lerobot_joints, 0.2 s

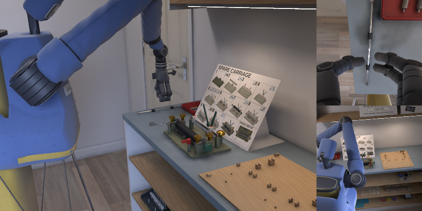R joints 127 -15 -120 96 -46 31 -77, 597 325 58, -1 1 -100, 20 -98 -1, 20, tips 0 -22 159, 15 20 160, -15 20 160. Torso joints 587. Base. Camera 323 -1454 597, 13 94 -30, 99 -15 -5
{"j1.pos": 126.8, "j2.pos": -15.5, "j3.pos": -119.6, "j4.pos": 95.9, "j5.pos": -45.8, "j6.pos": 31.3, "j7.pos": -77.1, "grip.pos": 13, "thumb_x.pos": 0.0, "thumb_y.pos": -22.0, "thumb_z.pos": 158.6, "index_x.pos": 15.2, "index_y.pos": 20.5, "index_z.pos": 159.9, "middle_x.pos": -15.2, "middle_y.pos": 20.1, "middle_z.pos": 160.3, "t1.pos": 587.1, "forward.pos": 0.0, "left.pos": 0.0, "turn_left.pos": 0.0}

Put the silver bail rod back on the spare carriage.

{"j1.pos": 124.5, "j2.pos": -15.8, "j3.pos": -119.7, "j4.pos": 95.7, "j5.pos": -46.8, "j6.pos": 29.2, "j7.pos": -77.6, "grip.pos": 13, "thumb_x.pos": 0.0, "thumb_y.pos": -21.9, "thumb_z.pos": 158.7, "index_x.pos": 15.2, "index_y.pos": 19.9, "index_z.pos": 159.7, "middle_x.pos": -15.2, "middle_y.pos": 19.7, "middle_z.pos": 159.6, "t1.pos": 587.2, "forward.pos": 0.0, "left.pos": 0.0, "turn_left.pos": 0.0}
